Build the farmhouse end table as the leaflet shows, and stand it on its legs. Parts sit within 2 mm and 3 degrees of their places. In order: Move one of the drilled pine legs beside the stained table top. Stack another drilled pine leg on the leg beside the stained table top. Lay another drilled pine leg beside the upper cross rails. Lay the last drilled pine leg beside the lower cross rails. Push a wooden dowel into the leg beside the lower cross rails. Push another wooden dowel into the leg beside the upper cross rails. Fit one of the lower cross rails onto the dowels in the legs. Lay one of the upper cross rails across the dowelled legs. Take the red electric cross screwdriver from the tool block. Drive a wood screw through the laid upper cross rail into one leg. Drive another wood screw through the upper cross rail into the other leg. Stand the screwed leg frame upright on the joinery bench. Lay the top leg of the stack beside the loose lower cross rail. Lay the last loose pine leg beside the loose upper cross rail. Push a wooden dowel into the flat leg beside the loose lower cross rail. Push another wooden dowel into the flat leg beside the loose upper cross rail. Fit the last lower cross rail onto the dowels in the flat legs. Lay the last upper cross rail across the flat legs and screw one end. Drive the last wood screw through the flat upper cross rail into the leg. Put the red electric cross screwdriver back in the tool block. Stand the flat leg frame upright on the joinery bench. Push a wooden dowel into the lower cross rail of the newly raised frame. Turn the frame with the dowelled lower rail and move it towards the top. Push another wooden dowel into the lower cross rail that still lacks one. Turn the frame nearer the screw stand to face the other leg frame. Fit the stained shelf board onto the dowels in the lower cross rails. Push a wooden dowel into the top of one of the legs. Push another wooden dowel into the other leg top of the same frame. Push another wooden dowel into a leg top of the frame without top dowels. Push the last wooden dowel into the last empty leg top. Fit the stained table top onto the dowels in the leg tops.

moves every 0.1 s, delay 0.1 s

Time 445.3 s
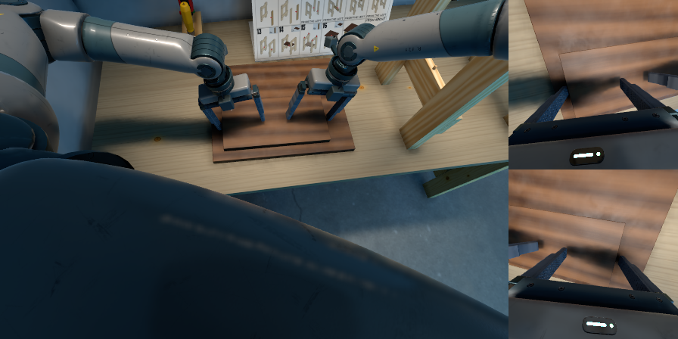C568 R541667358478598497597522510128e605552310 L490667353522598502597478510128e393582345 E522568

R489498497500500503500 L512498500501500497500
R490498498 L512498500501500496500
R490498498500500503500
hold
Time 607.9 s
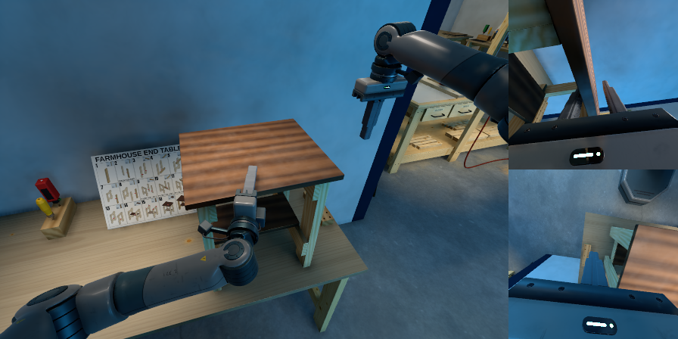C538 R584599413500600500404500473000e616545334 L499612380510500599500400500046e410625291 E484537

L494500439e492518480
L496496448497501500500e494511487
L502492459492504502500
L510485475485508504500
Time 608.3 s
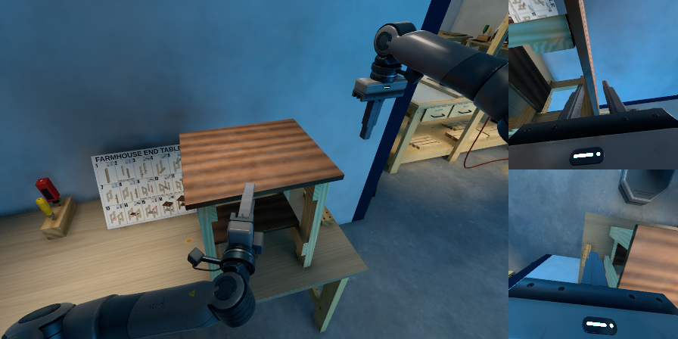C538 R584599413500600500404500473000e616545334 L498612363511501599500400501046e408629286 E484537

L517479488479512507500
L523474497474515508500e507456539
L526471499471518509500e510446544
L526470499469518510500e514440545
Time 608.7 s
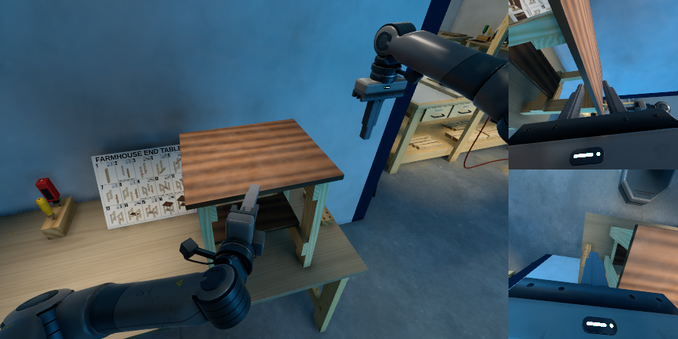C538 R584599413500600500404500473000e616545334 L503606359522524595508403522046e409618296 E484537

L525469496466518511500
L522469494465516512500
L517471492463514513500
L512473490462511515500e527417536
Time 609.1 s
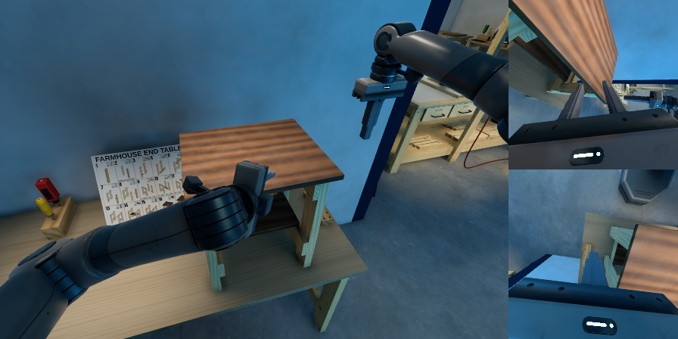C538 R584599413500600500404500473000e616545334 L510597360532557575526418551046e416597310 E484537

L506475488462507517500e522404531
L501476487462504519500e520392525
Re496502503 L496476486462502520500e523390517
L494477485462500520500e528397508
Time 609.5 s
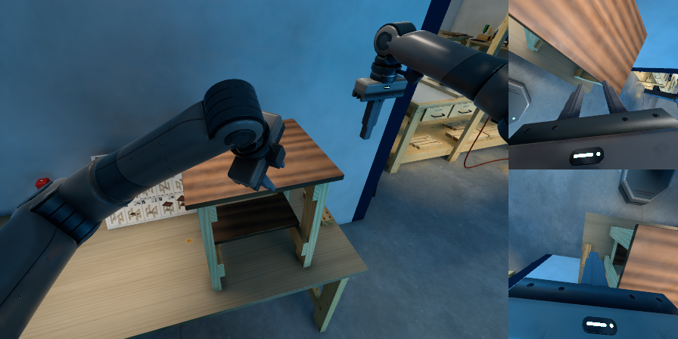C538 R584599413500600500404500473000e616545334 L512591357523587544543451576046e423566318 E484537

Re496500502 L494477486466500518500e533411502
L494479488471499514500e533430498
L496483491479499510500e530450497
L496488493486499507500e522469497
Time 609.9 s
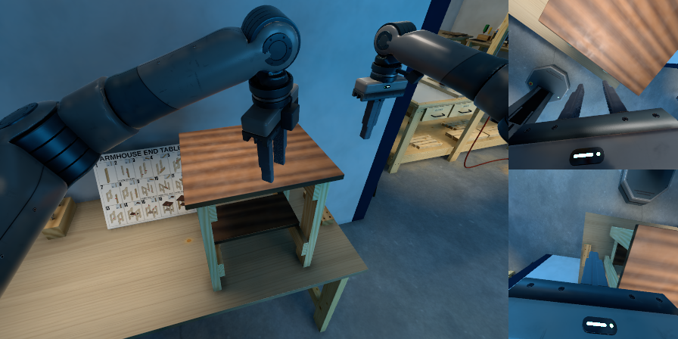C538 R584599413500600500404500473000e616544334 L511584354505599509549490587046e432541319 E484537

hold
hold
hold
hold
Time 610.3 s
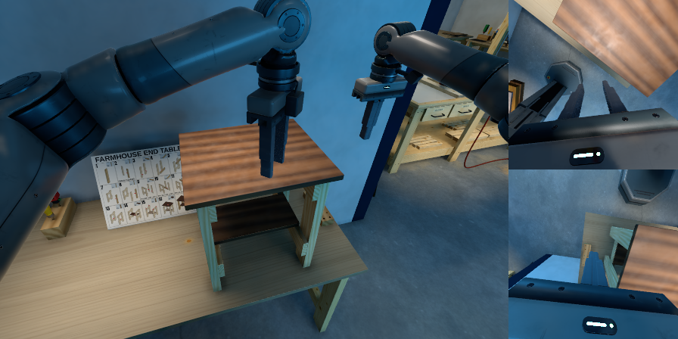C538 R584599413500600500404500473000e616545334 L510582353500600500548500587046e435537318 E484537

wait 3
L499500498
L500502498
L500503499
L500503499
